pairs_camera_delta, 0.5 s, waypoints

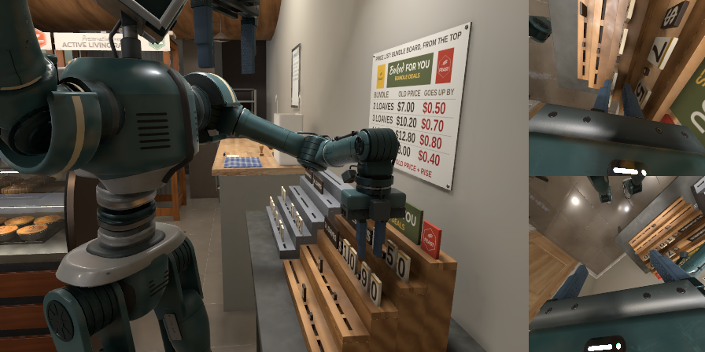R -52 -168 507, 0 98 22, 42 -20 89, 110. L 207 147 673, 1 98 21, 100 -2 8, 22. Base. Camera 1288, 0 -98 -22

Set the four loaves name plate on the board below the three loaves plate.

R: position x=+0 y=+0 z=+0 rotation rx=-0.1 ry=+0.0 rz=+0.0 | L: position x=-3 y=-77 z=+177 rotation rx=+0.1 ry=+0.0 rz=+0.1
